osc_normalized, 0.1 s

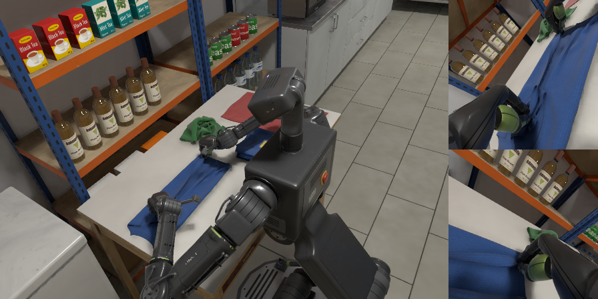R 510 -151 849, 25 -1 -97, 94 -25 24, 0, tips 13 44 123, 21 53 126, 4 53 125, -13 51 122, -28 53 110. L 450 191 855, 27 0 -96, -83 51 -23, 0, tips 15 -40 124, 21 -54 127, 5 -51 125, -13 -51 122, -28 -52 109. Base. Camera -316 721 1872, 49 -59 -64, -82 -57 -10

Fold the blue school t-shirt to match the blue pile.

[0.000, 0.000, 0.000, 0.000, 0.000, 0.000, 0.49, 0.000, -0.034, 0.000, 0.000, 0.023, -0.003, -0.001, 0.024, -0.002, 0.006, -0.005, -0.003, 0.002, 0.009, -0.001, 0.000, 0.000, 0.000, 0.000, 0.000, 0.000, 0.52, 0.000, 0.032, 0.002, -0.001, -0.028, -0.001, -0.003, -0.028, 0.000, 0.005, 0.010, -0.006, -0.002, -0.008, -0.002, 0.000, 0.000, 0.000]
